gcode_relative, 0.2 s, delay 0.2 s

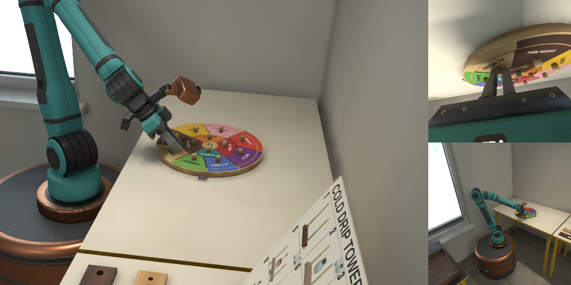R 481 -24 36, 57 31 -76, -47 88 1, 13. Base. Camera 1132 -1115 687, -39 80 -45, 88 46 6

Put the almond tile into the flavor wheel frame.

G91 G1 X0.9 Y-0.2 Z-0.3 A0.0 B0.0 C0.0 S33.6
